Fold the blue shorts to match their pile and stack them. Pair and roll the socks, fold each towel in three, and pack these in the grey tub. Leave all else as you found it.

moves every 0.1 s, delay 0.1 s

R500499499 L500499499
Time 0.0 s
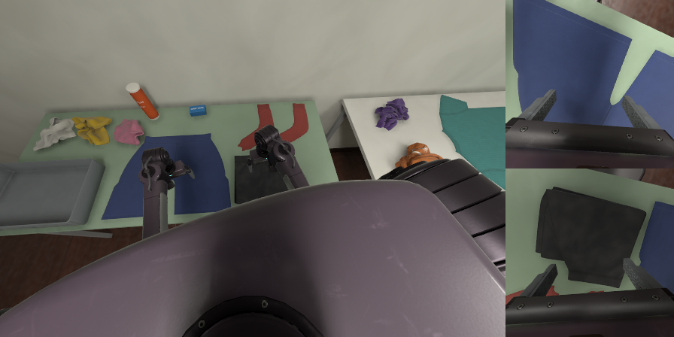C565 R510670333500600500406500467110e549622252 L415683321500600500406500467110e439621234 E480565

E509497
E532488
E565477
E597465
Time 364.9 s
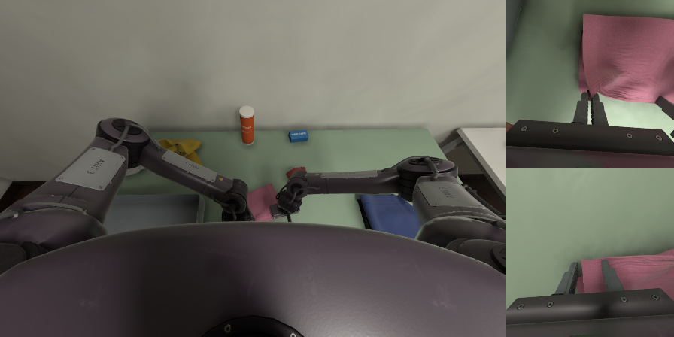C562 R529694293500600500402500478037e595587287 L486681277500600499589500546005e426576306 E500562

hold
hold
hold
hold
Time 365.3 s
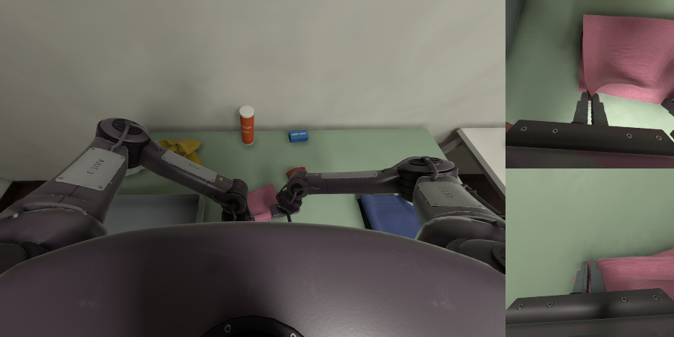C562 R529694293500600500402500478003e595587287 L486681277500600499589500546005e426576306 E500562

hold
R500501500
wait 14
R499492501500497500500 L500499499500501500500
R499483503501493500500 L499497500500502500500
R498474506501491499500 L499494502501503500500
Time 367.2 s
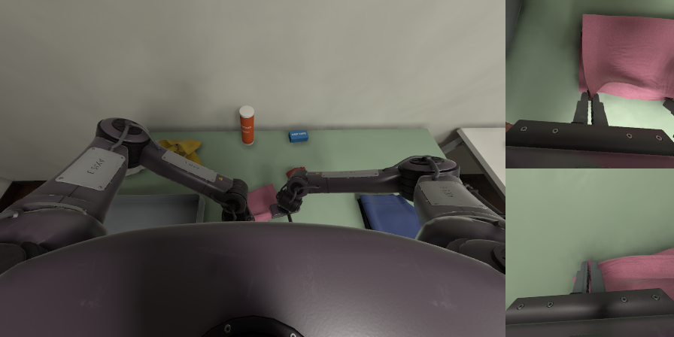C562 R529691294499600500404500473003e596585288 L485680277500600499590500544005e426576306 E500562

R496469507500490499500 L499492504501503500500
R495469510500491500500 L498491505500503500500
R494472512500493500500e497486511 L497490507500503500500
R493475513e493487513 L496487510
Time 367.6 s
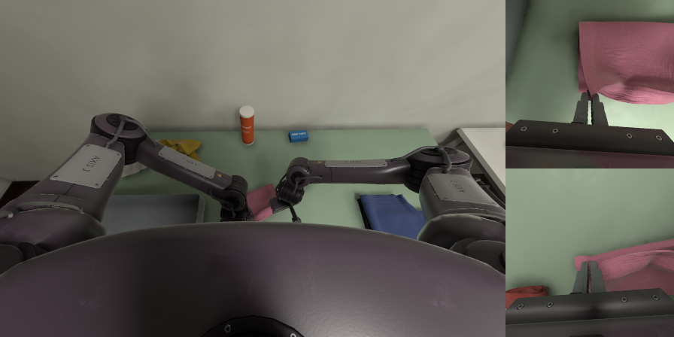C562 R527678298500600501408500461003e596579292 L485677280500600500592500540005e424573307 E500562

R491476515 L494484513500502500500
R490477519500501499500 L490482518500502500500
R488479521 L488480522500502500500
R487481523500502500500e486483516 L486479526
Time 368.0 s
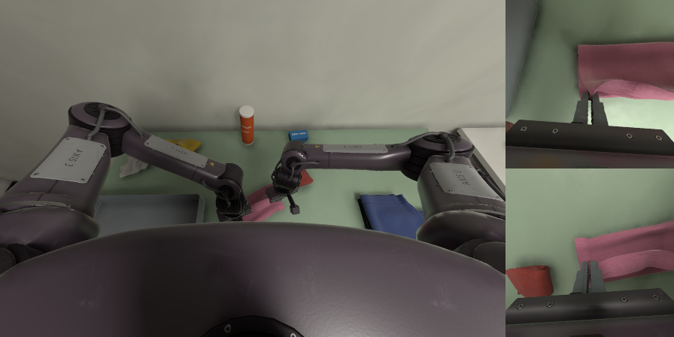C562 R523668306501600500408501462003e592575297 L481669288500600500593500538005e418565307 E500562

R488483523500503500500e485479517 L486480529500502500500
R490486524500503500500e486482514 L488484530
R492490523500502500500e487484512 L489488529501502500500
R494492522501503500500e489488509 L490491529501504501500
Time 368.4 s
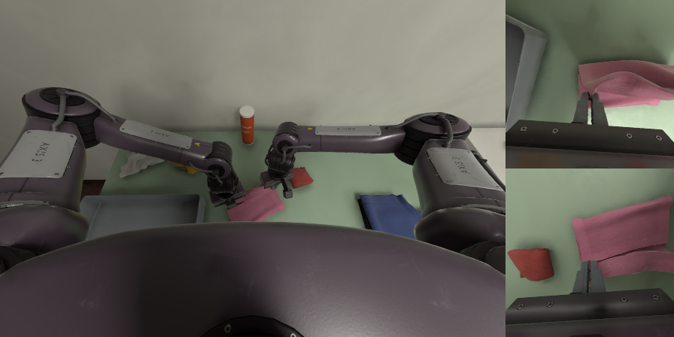C562 R519662317500600500406500465003e586567303 L476662301500600500594500535005e411557306 E500562

R495493522502504501500 L492493529501505501500
R495493522503506501500 L492494531502505501500
R496494522503506501500 L493494532504506501500
R496495522504507501500 L493495532504507501500
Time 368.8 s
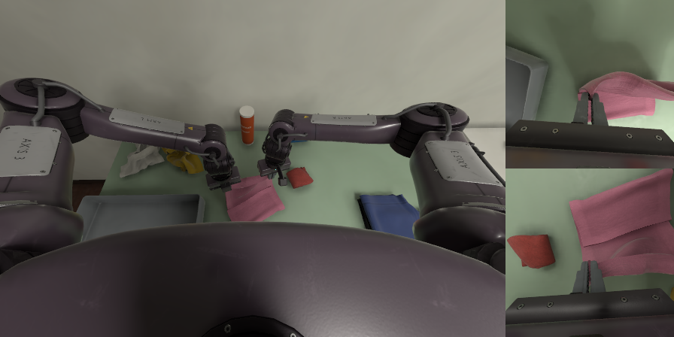C562 R517659327499600503404500473003e583565305 L472659315499600503596500527005e409553306 E500562

R497496522504507501500 L494496532504507501500e502491502
R498497522504507501500 L495497533504507500500e504491502
R498498523505507501500 L497497533504507501500
R499499523505507501500 L498498533505506501500
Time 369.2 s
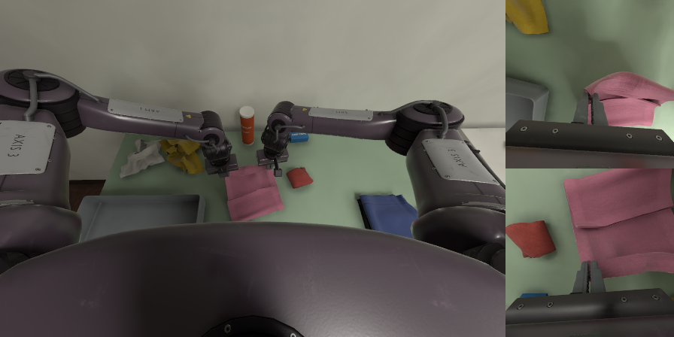C562 R516659338499600510401500483003e581565305 L470659330499600509599500517005e411550306 E500562

R500499523504506501500 L499499532505506501500
R500499523504506500500 L500500532505506500500
R500500523505506500500 L501500533505506500500
R501500522505506500500 L500501532505506500500
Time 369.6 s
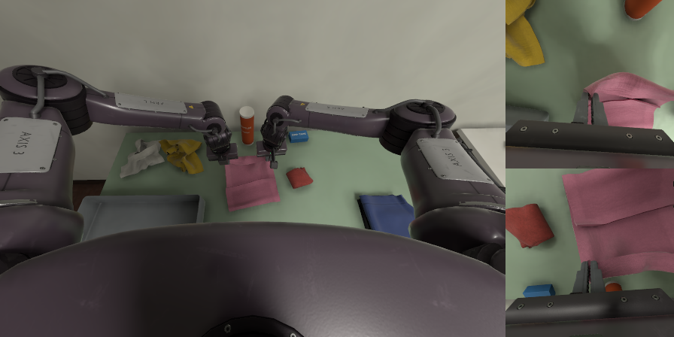C562 R515659348499599516400500493003e578565306 L470659345499599516600500507005e414550307 E500562

R502501523505506500500 L500501532505506500500
R502502523506506500500 L500502533505506500500
R502502522506506500500 L501502532505505500500
R502502518505505500500 L502501525505504500500
